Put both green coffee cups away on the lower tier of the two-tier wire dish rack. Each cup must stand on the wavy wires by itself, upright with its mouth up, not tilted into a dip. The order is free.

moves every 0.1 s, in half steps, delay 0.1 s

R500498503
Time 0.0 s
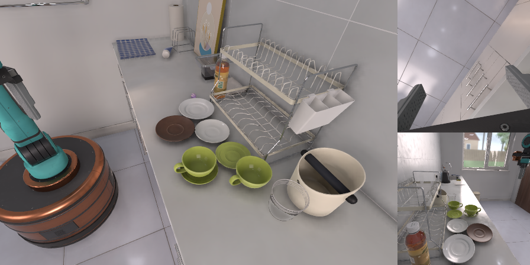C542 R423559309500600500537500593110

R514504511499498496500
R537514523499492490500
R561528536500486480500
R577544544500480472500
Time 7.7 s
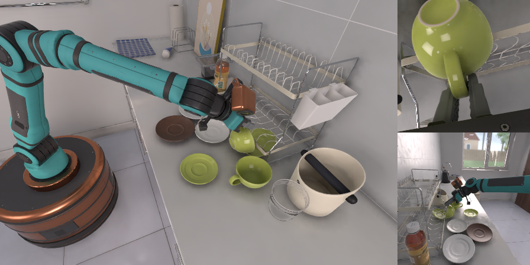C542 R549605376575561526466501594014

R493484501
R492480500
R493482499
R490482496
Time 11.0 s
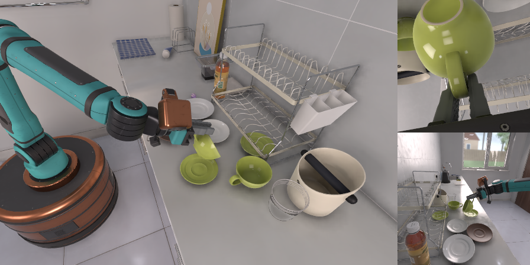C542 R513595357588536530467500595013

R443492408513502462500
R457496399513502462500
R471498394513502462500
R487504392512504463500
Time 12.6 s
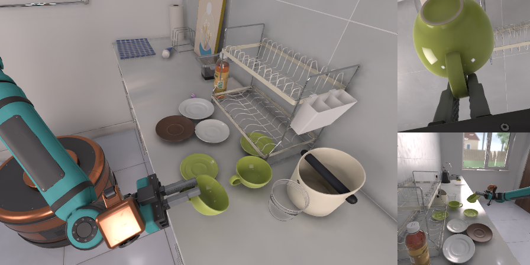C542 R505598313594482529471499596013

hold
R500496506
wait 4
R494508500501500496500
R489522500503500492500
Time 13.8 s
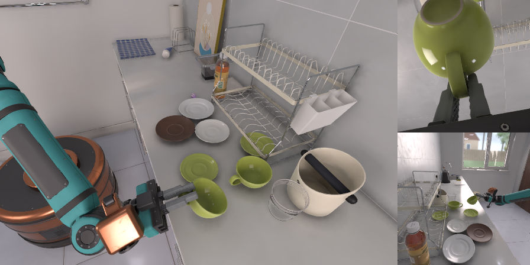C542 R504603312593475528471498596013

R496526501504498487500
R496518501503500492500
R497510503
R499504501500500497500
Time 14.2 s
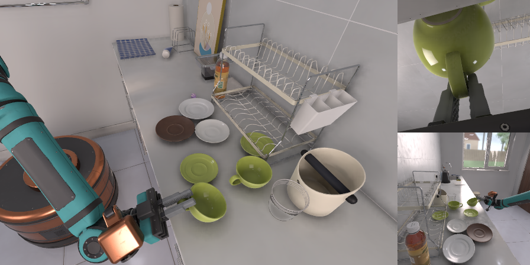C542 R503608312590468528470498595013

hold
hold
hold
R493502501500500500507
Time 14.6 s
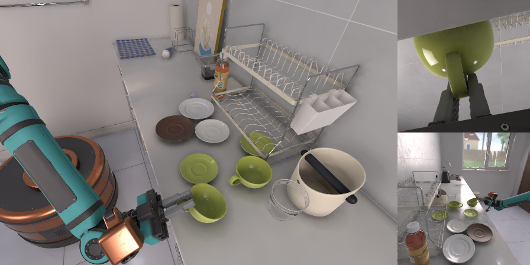C542 R502609312590466528470498595013

R484508498500500497500
R477514497501500496500
R473516496501500496500
R475518497501500496500
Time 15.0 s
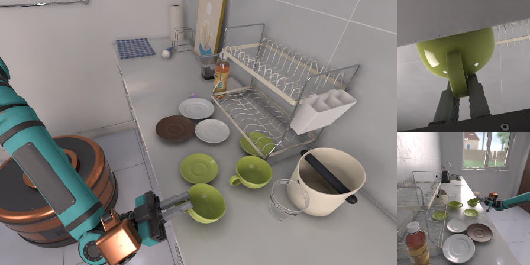C542 R500610311589465528470498595013

R476520496500500497500
R482518498
R484518498500500500500
R489512500
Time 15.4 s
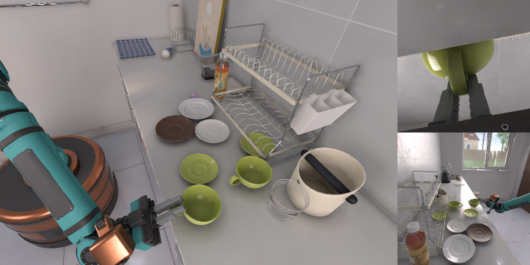C542 R497613310588461527470498595013

R492510500500500500523
hold
hold
hold
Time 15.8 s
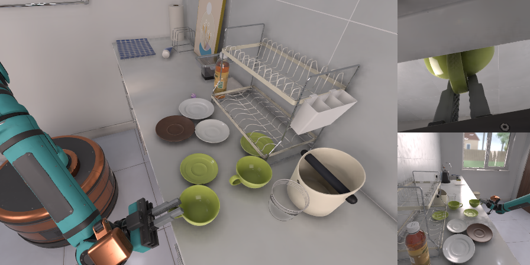C542 R495615310587459527470498595013

hold
hold
hold
hold
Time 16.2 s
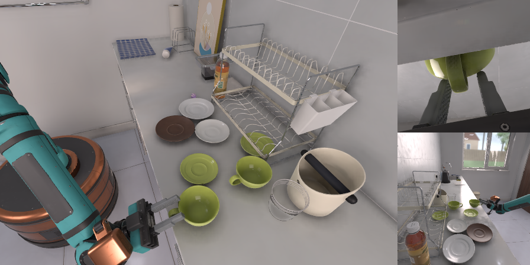C542 R495616309588460527470498595036

R493496501494500514500
R487496498491498528500
R482494498487498538500
R482498498486500542500
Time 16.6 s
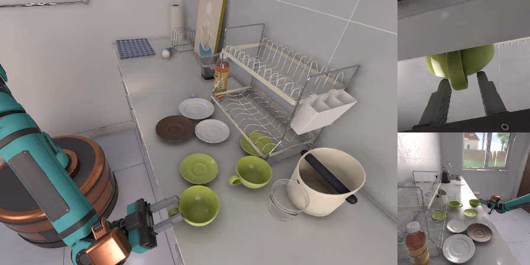C542 R494616309590467528470498595036

R484504498485500545500
R484506498485500545500
R484510498485500545500
R484512498484500544500
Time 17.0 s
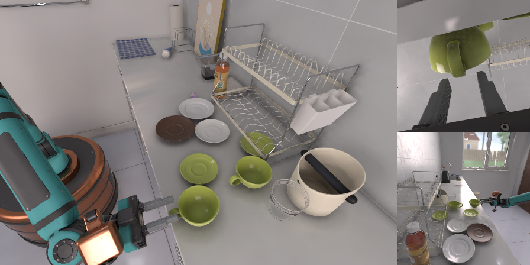C542 R492616309595493530469498595036

R489516500484500544500
R493520501484500544500
R500522503485502545500
R503522503485502545500
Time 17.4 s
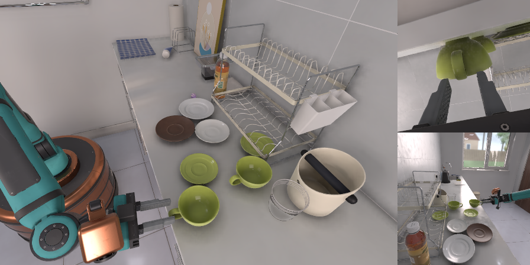C542 R490619308593520530469499595036

R504520504485500545500
R506518503484500544500
R508518503486500539500
R511516506487502532500
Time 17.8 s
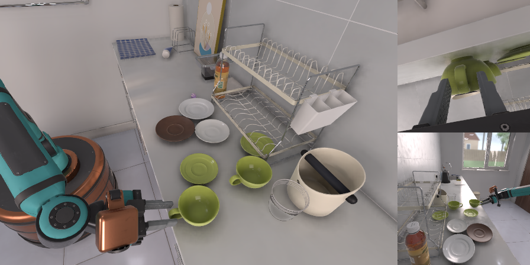C542 R491624308584546527470499595036

R508510506493500521500
hold
hold
R500496503499500501463
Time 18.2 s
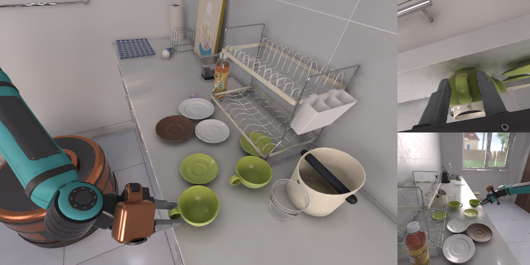C542 R492626309577560524470500595036

hold
hold
hold
hold
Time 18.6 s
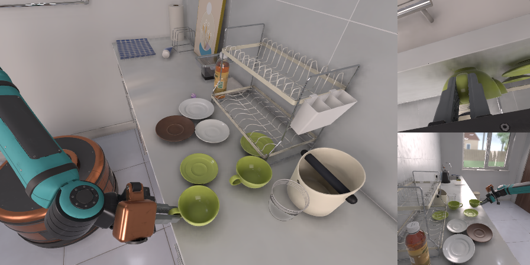C542 R492626309576560524470500595013

hold
R497474503
R499450504
R500416511
R504398521
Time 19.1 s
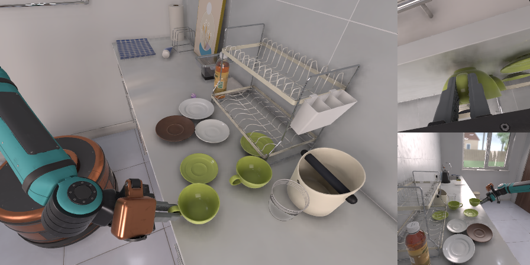C542 R492622309576561524470500595013

R510392547500500497500
R515400572
R520418601
R526438618
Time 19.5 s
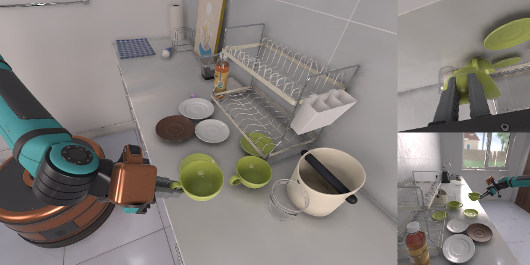C542 R494605317576560524470500595013

R530458628
R531472632
R531480635
R533486636
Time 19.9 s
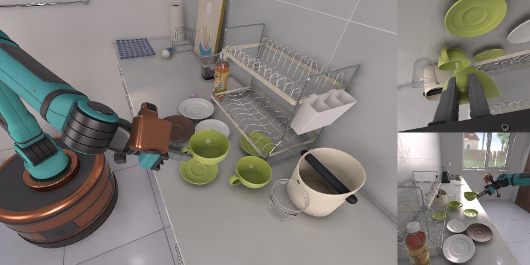C542 R499598339576560523470500596013

R533488636
R534492635
R536494633
R537496632
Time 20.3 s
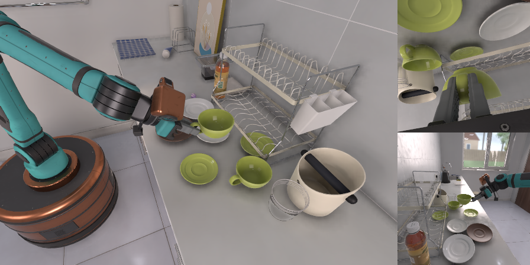C542 R505597362576560523470500596013

R537496632500500500500
R539498630
R539498628
R539500619
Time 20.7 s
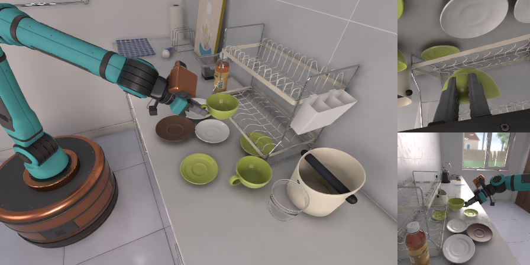C542 R512597384576561523471501596013

R533500602
R528500582
R515496552
hold
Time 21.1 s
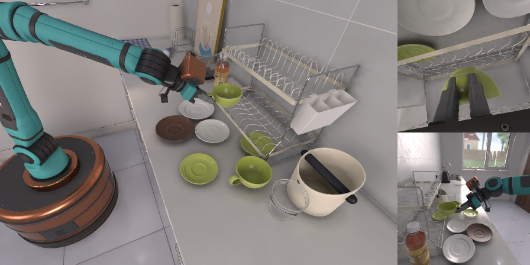C542 R518598401576561523471501596013

hold
hold
R499496499
hold
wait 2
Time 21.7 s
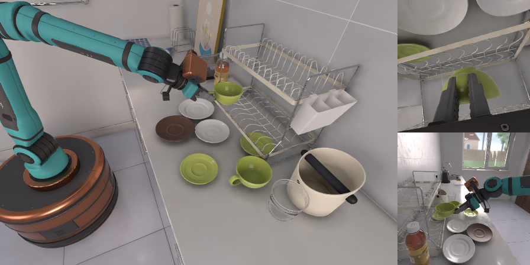C542 R519598403576561523470500595013

R496496496
hold
hold
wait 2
R524506510
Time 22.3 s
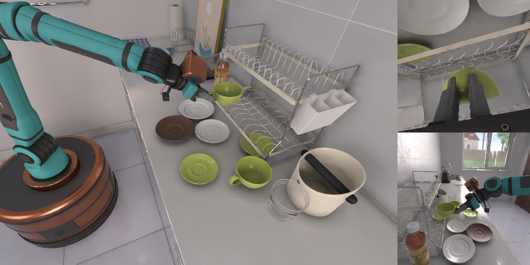C542 R518598403576561523470500596013

R549520522
R575536530
R579544532501500499500
R570540529
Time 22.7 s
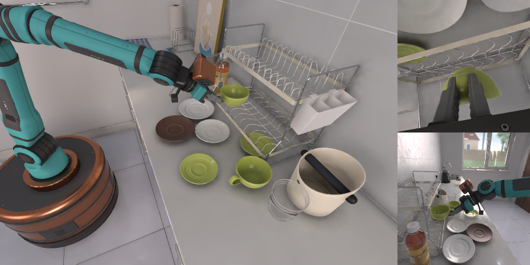C542 R527602406576561523470500595013

R555538525
R532522516
hold
R501500501
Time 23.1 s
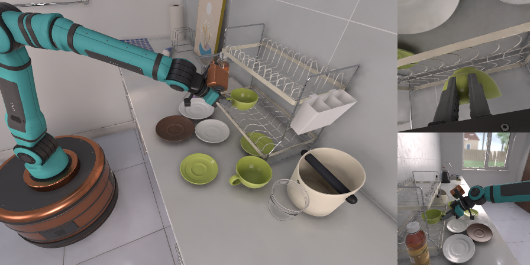C542 R537609410576561523470500596013

hold
hold
hold
R511502506
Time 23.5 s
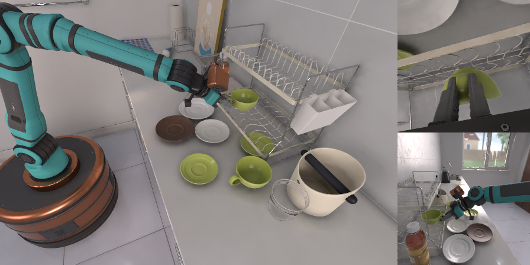C542 R537609410576561524470500596013

R524510510
R528520512
R523524509
R510522504
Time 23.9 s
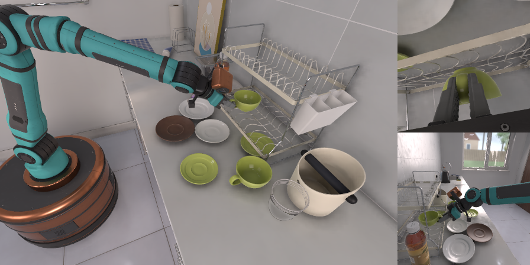C542 R541612412576561524470500595013

R503516503
R497508500
hold
hold
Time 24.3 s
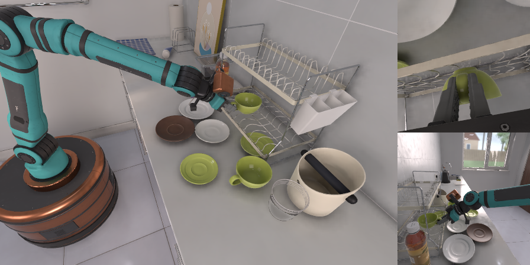C542 R542615413576560524470500596013

R499498499
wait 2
R499498499500502503523
hold
R499498499500500500500
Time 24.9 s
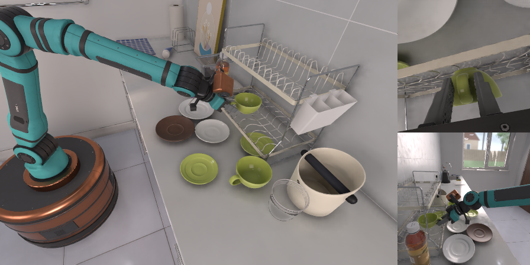C542 R542615413576561523471500596036

R497496500
hold
R497496500500500500500
hold
hold
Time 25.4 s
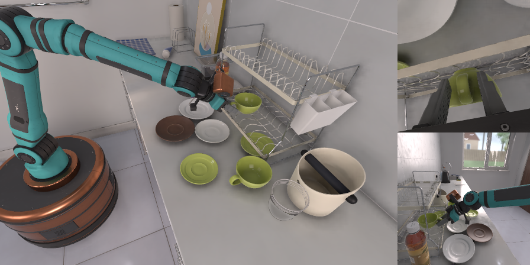C542 R542615413576561524471500596036

hold
R477486491
R455476480
R432466460
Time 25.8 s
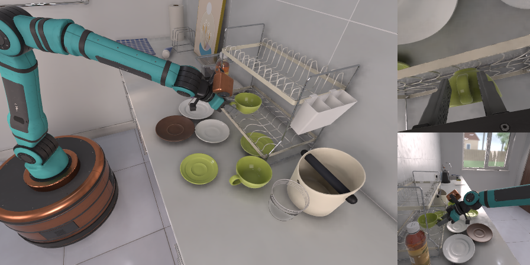C542 R540615412576561523471500596036

R424466440500500500513
R429472416500498500500
R437480396500496500513
R450486384
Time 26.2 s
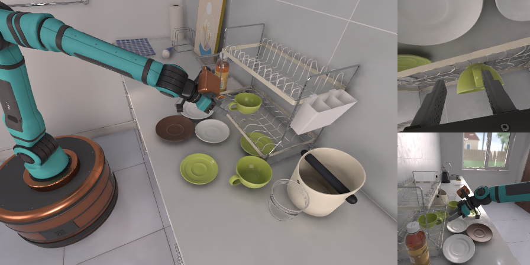C542 R528610401576560524470500595051

R459490378500494500500
R464494375500494500500
R470496372500492497500
R476500373
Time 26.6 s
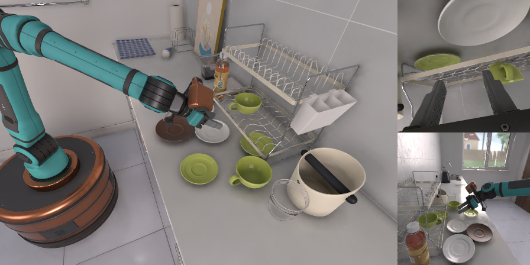C542 R522608380575560527467500594051

R478502373500494497500
R483506371500494500500
R486508371500492500500
R490510373500494500500
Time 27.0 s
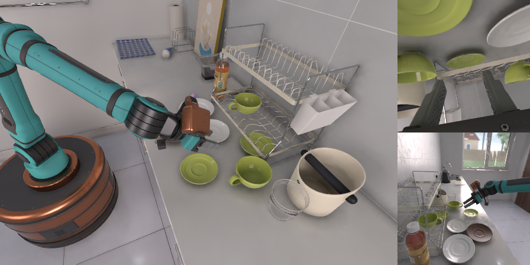C542 R518609358575559530463500593051

R493512375501494499500
R498514387
R505518400499496499500
R512522427
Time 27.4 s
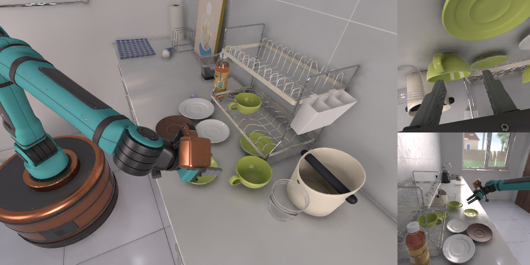C542 R518612337574559533460499592051

R517520452
R514516477500500500500
R509504492
hold
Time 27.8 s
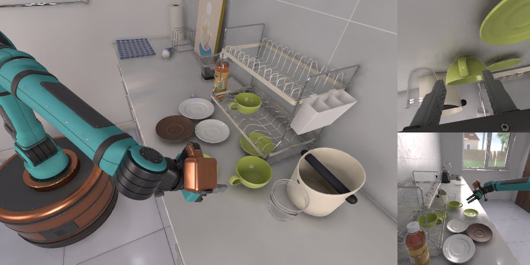C542 R521616328574559533459500591051

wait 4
R499498504
R500498506
R500498506
hold
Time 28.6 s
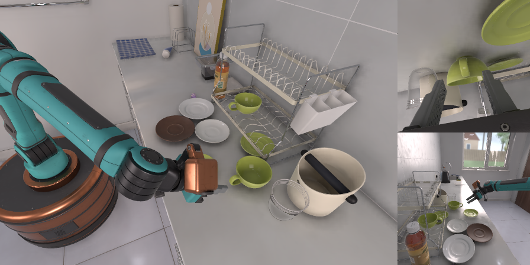C542 R521616328574559533459500591051

hold
R515510510
R531524517
R545536523
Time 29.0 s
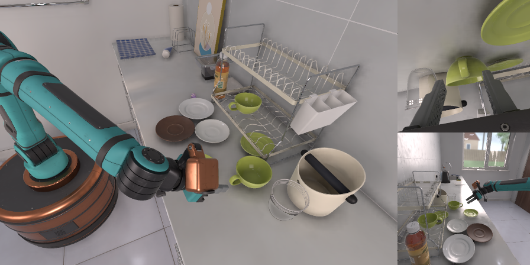C542 R522617329574559533459500591051

R549538524500500500488
R544532522
R538528519500500500497
R530520516
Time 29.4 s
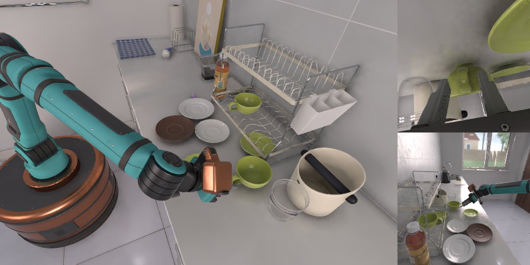C542 R530624333574559533459500591036

R523516512
R513508507
R504502504
hold
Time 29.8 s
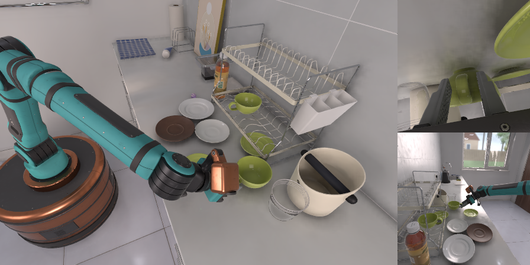C542 R534626335573559533459499591036

R499498501499500499464
hold
hold
hold
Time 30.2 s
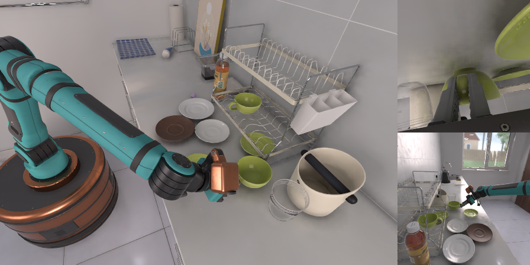C542 R534627335574559533459500591013

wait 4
R499496501
hold
hold
R496472501
R496446501
R490412501
R484392504
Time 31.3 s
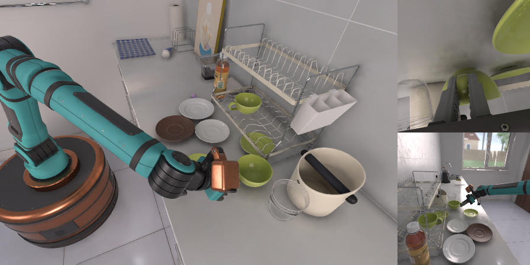C542 R534624335573559533459500591013

R473382518
R466384539
R467406575
R479438604
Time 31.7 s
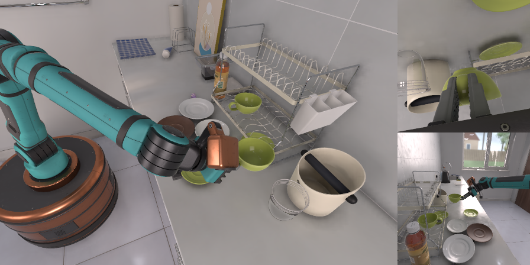C542 R530605337574559533459500591013

R500470623
R517488623
R529498606
R530500585
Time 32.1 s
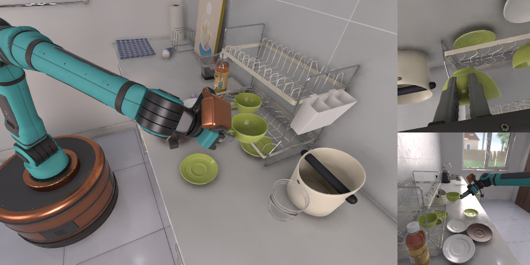C542 R529598356574559533459500591013

R521500553
hold
R501496507
hold
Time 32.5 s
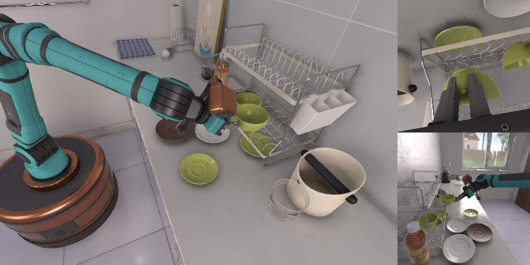C542 R533599367574559533459500591013

hold
R524506510
R549520522
R573536532
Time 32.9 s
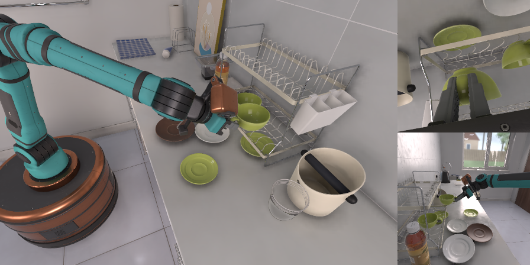C542 R535599368574559533459500591013

R578542533
R569542530
R555536525
R534522514
